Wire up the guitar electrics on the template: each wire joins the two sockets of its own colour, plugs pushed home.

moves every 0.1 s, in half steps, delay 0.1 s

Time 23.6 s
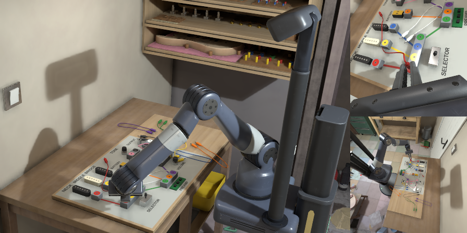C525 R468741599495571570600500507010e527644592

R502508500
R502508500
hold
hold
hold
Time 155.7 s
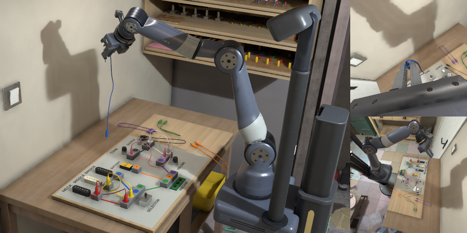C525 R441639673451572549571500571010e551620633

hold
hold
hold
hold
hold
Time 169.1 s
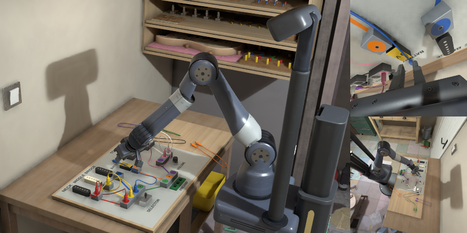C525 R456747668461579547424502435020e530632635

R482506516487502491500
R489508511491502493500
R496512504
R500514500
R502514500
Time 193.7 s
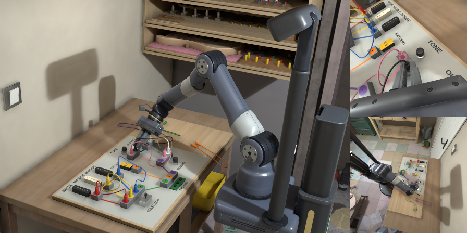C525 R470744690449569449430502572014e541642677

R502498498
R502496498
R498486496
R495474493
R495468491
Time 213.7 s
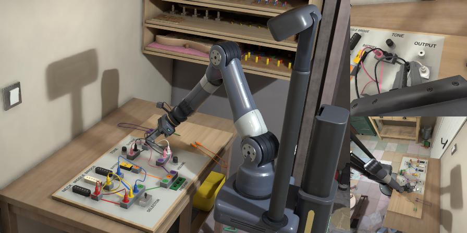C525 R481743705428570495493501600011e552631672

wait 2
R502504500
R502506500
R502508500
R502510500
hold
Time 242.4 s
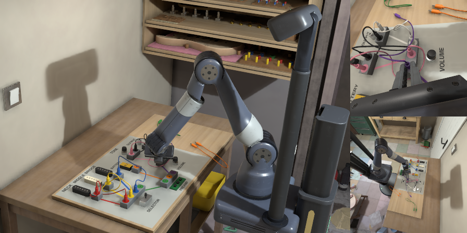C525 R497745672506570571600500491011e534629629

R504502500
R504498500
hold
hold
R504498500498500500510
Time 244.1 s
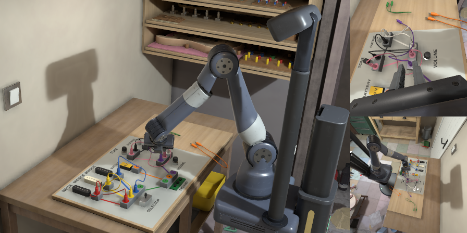C525 R497730667507574567599501488020e547621628

R504490519469534523500
R504500519465540526500
R506500519465540528500
R506500521467540529500
R504500521469542529500
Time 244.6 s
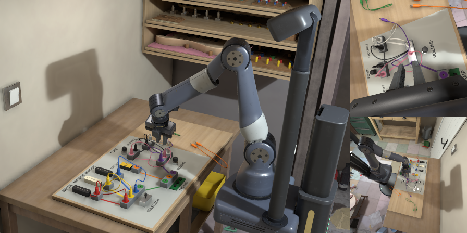C525 R497726671506591541589514456020e557617634

R504500521471542529500
R504500519473540529500
R504500519473540529500
R504500521475540527500
R504500521477540528500
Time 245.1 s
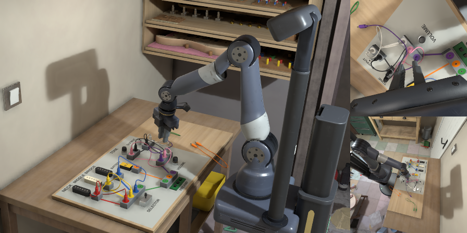C525 R498726676491598515559517421020e564616639

R504498521477540528500
R506498521477540526500
R504500521479540526500
R504500521481542526500
R504498519483540524500
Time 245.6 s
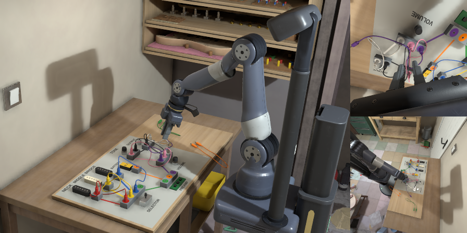C525 R499726683468595501520508402020e569615642

R504498519484540522500
R504500521484540520500
R504500521486540521500
R504500521486540521500
R504498521488540519500
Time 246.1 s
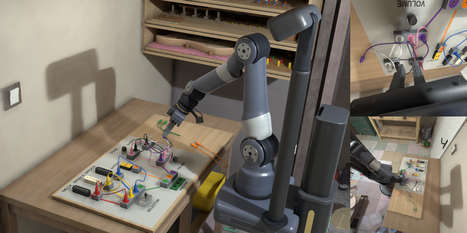C525 R500726688450586503481493402020e572615643

R504500521488538517500
R504498521488538517500
R504500521490536515500
R504498523491534513500
R504498521493534511500
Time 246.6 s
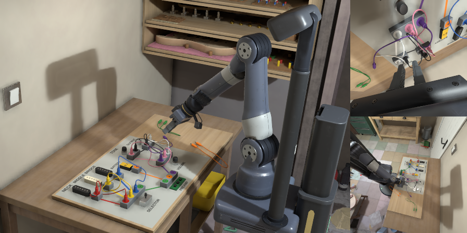C525 R501725694440578515449476417020e573615644

R506500521495532510500
R506500521497526508500
R504498521500522504500
R504498521502518502500
R504500521504516500500
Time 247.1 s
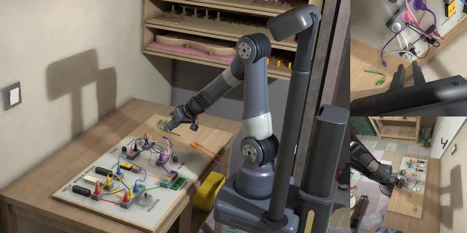C525 R502726700440574528431468435020e572615644

R504500523504514498500
R504498521506512497500
R506498521509508495500
R506500521509506493500
R504500521511506493500
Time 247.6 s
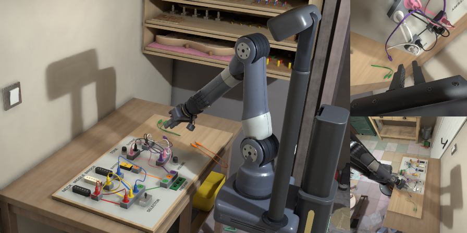C525 R503725706445574539423473443020e571615644

R504500521511506493500
R506500521511506493500
R504498523511506493500
R504498521511506493500
R506498521509504491500
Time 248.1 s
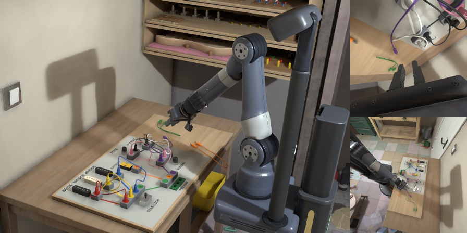C525 R504726712453573549418484445020e569616646

R506498519509504491500
R503500512
hold
hold
hold
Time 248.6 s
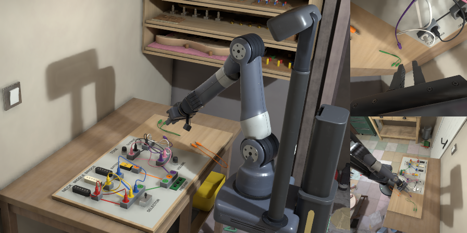C525 R505726715459572555416492447020e567616647

R503498508502504496500
R504498517507508493500
R504500521507510493500
R506504521505510494500
R506518519504510496500
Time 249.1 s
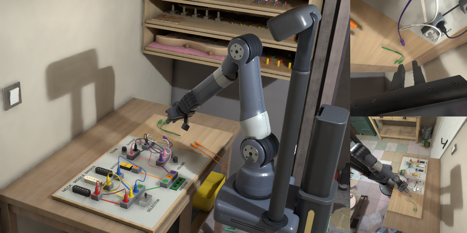C525 R506726719465572560413498452020e566617647

R502532514504508498500
R501548508
R502558502500502500500
R502560500500502500500
R502554500
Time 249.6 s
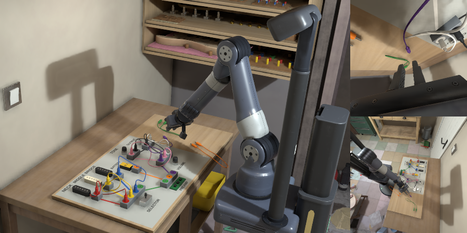C525 R506738722469571563410500456020e557622655

R500540498
R500524498
hold
R502502500
hold
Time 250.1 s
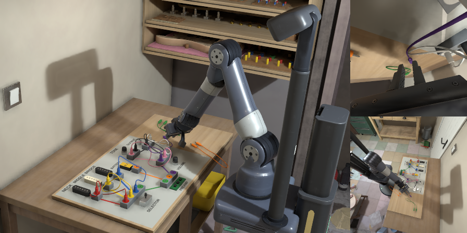C525 R506745722469571564410500456020e551626661

hold
R497502506
R490504515
R483506526500498500500
R480508532
R485508527
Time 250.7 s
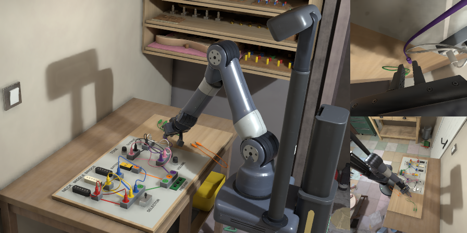C525 R503747726469571563411500455020e549628663

R490508515
R495514506500498500500
R498518502
R502516500500500500500
R502512500
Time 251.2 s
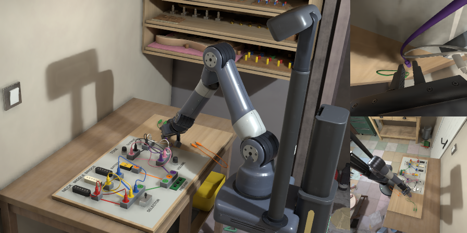C525 R501751729468571563411500455020e546632667

hold
hold
hold
R500502500500500500480
hold
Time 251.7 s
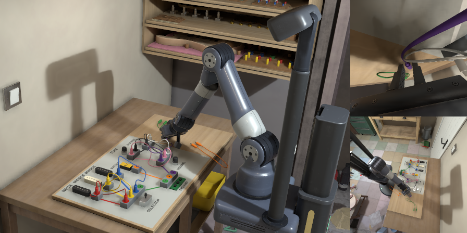C525 R501751729468571563411500455020e546632668

hold
hold
hold
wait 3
R504484500
R504466500
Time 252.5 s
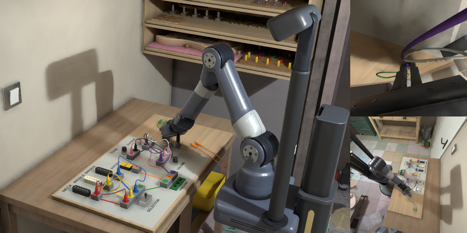C525 R501751729468571563411500455010e545633668

R502454498
R500452498
R500448498
R500440500
R500436500
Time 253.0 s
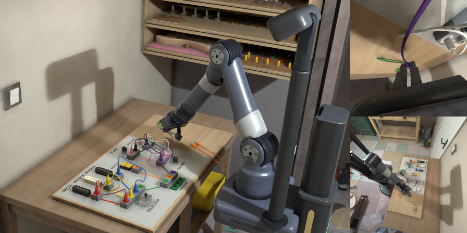C525 R501740729468571563411500455010e552626661

R502434500
R502434498
R502438498
R504452496500496500500
R507466495502494500500
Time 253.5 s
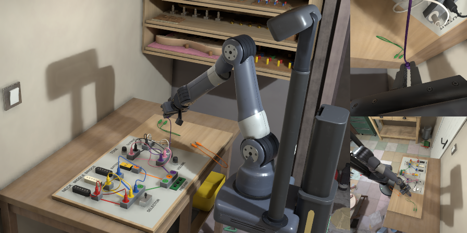C525 R502723729468571563411500455010e562619651

R507480493502494502500
R509492489502492504500
R509498489500492504500
R509500489497496506500
R507500491497498508500
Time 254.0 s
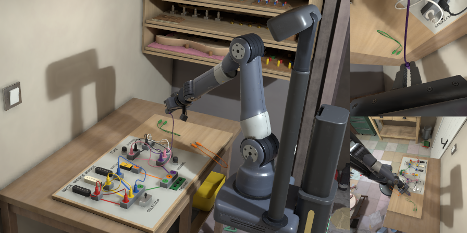C525 R503718726463570561414498449010e568617647

R509500491497498510500
R509500491495498510500
R509500491495500510500
R509500489495500510500
R509498489495500512500
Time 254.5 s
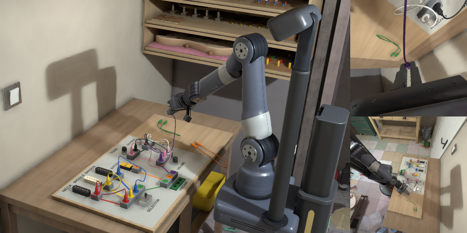C525 R505718724456569558415489448010e570616646

R507498491495502512500
R507500491493502509500
R509502489493500509500
R509500489493500509500
R509500489493500509500
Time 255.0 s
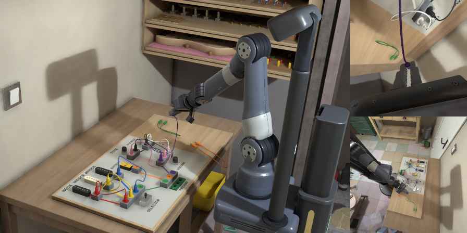C525 R507718721450567555416478450010e573615645

R507500489493500509500
R509500489493498507500
R509500489495496506500
R507500491497494506500
R507500491497494506500
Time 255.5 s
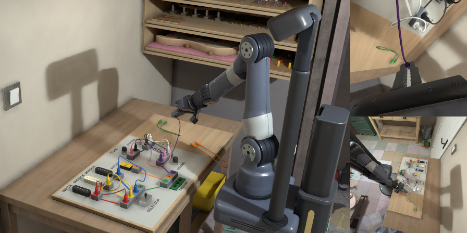C525 R510718718444566550419469450010e575614644

R509500491498492502500
R509498491500488500500
R509500489502486498500
R507500489505484494500
R507500491505480492500
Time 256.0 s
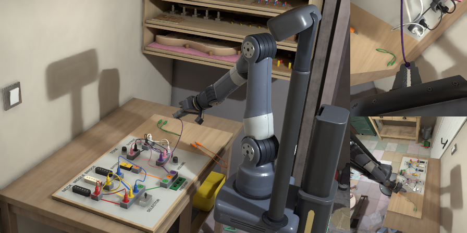C525 R512718715438565544425467443010e577614643

R509500491505478490500
R509500489507474487500
R507498489512470483500
R507500491512468481500
R509500491512468479500
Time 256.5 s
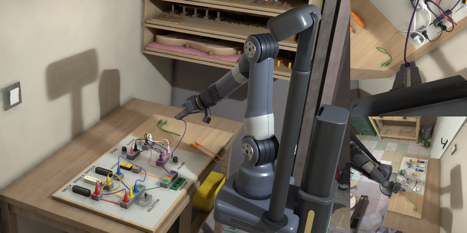C525 R514717712436569534437480425010e579614642

R509500489512466479500
R509500489512466477500
R509500491513466475500
R507500491513466473500
R509500489513466473500
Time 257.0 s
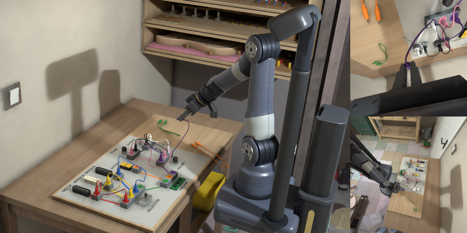C525 R516717710443578524463501407010e579614641

R509500491513466473500
R505500494508478483500
R502500498
hold
hold
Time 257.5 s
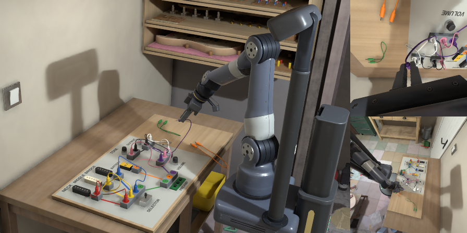C525 R517717708453586518486513402010e579614640

R505500494507486487500
R507500491515470473500
R507500491516464467500
R509500491516464467500
R511500491518464466500
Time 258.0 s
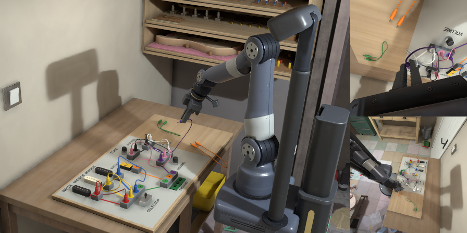C525 R518718706466592518511523403010e579613639

R511500491518464464500
R509500489518464464500
R509500491518466462500
R509498491520466462500
R509500491522464462500
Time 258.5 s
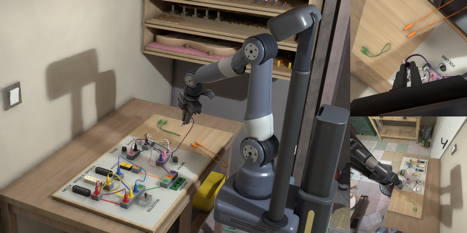C525 R521718703491596527552528419010e577613638

R511500491522464460500
R511498491524464460500
R509498491526462461500
R509500489526462461500
R506500483524464460500
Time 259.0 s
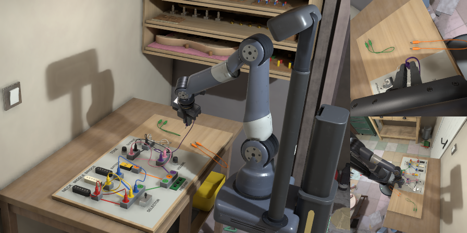C525 R523718700512586550585517450010e573614637

R499498468522468464500
R488498442517476474500
R479500417512482485500
R472500401505490492500
R467500392
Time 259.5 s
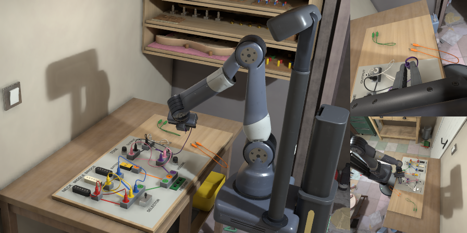C525 R520718684518572567597500474010e568614633

R464502390498500500500
R463504391498500500500
R468516400498502500500
R475530415
R482548442
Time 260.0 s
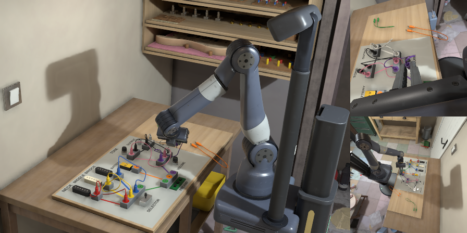C525 R511720656518571568597499475010e561616625

R491562469498504500500
R497568488
R498564498500500502500
R500546502
R502528500
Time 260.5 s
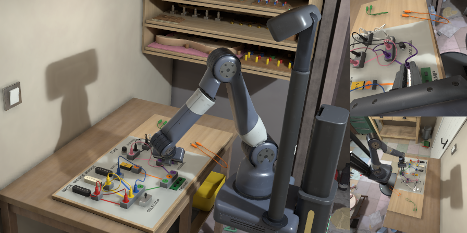C525 R509736649519571568596499473010e545623619

R504512500
hold
R502500502
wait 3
R502498502
hold
R502498502
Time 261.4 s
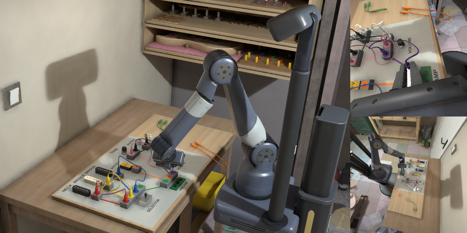C525 R509738650519571568596500474010e542624619

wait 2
R502504500498500500500
R504510498
R504510498
R502508498
R502508500
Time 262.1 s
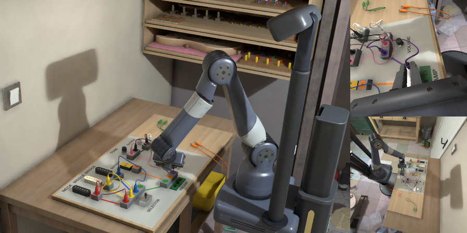C525 R510740649519572567596499474010e542625619

R502508502
R502508502
R502508500
hold
hold
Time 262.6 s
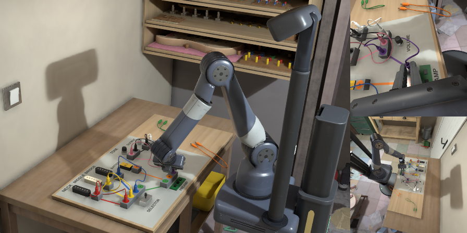C525 R510742649519572567596499474010e540626618

hold
R502508500
R502514500
R502518500
R502520502
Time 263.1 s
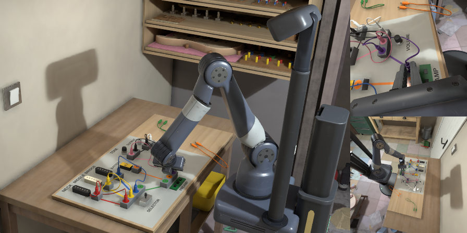C525 R510744649519571568596500474010e538627618

R502520502
R502522500
hold
hold
R502510502
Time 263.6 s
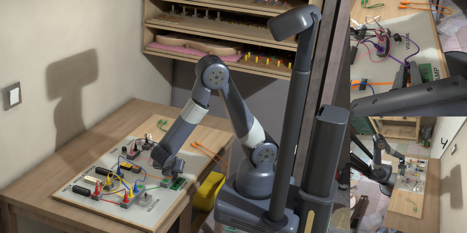C525 R510746649519570569596500474011e536628617

R502504502
R502500502
R502498502
R502496502
hold
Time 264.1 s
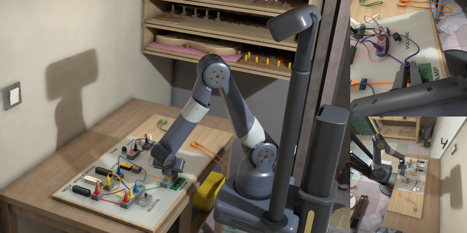C525 R510746649519572567596499474010e537628618

hold
R502496502500502500510
R502496502500500500507
hold
R502500500
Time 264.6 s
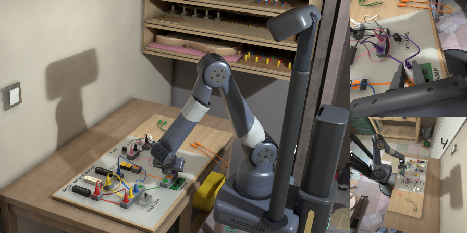C525 R510745649519572567596499473017e537627618

R500496496
R497486488
R496462481
R496432477500502500500
R499418486496506500500
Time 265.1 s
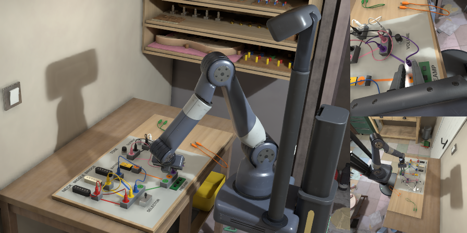C525 R509739646519572567596499473017e540626617

R504428500488510503500
R510450517479520506500
R517478528469530509500
R520498534462536514500
R522502537460540518500
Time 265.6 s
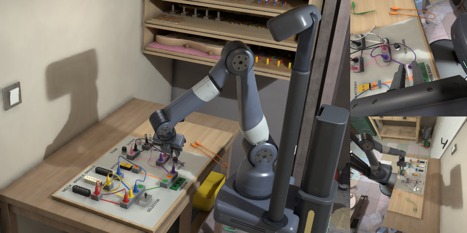C525 R511726648525585547590498456017e556618624

R522500537462540520500
R520498536463540522500
R520500536467540525500
R520500536469540525500
R520500534473540527500
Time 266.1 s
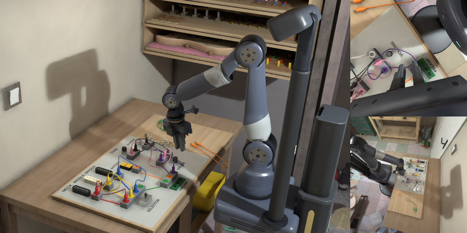C525 R516726659516599506567494426017e568614633

R520500536477542528500
R520500536481542528500
R520498536483540530500
R520498536487540531500
R520500538489542529500
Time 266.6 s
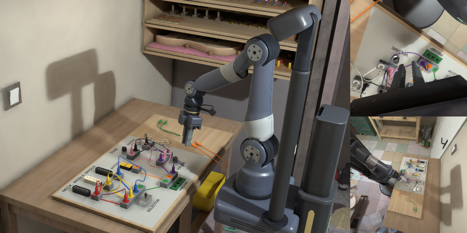C525 R521725669485598485536491407017e578613635

R520500538493542527500
R520500538495540526500
R520500536497540524500
R520498536499540524500
R520498536502538522500
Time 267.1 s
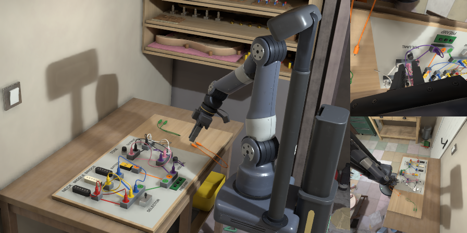C525 R527725679456589491499490400017e583613633

R520500538504538521500
R518500538504536517500
R520500538504534515500
R520500538507534513500
R520500538507532513500
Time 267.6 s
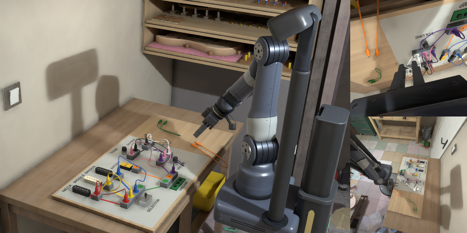C525 R533725690442580512467490406017e585612632

R520498538507530511500
R520498538507530507500
R520500536508530505500
R520500538508528505500
R520500538508526503500
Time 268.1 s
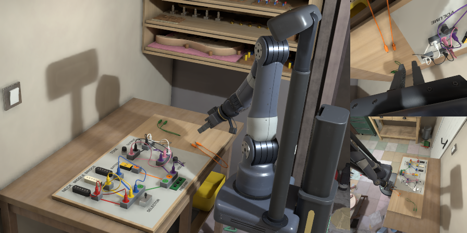C525 R539725700443574535442493419017e585612632

R520500538508524501500
R520502536506522501500
R520506534506520499500
R517518530506514497500
R512534521504510496500
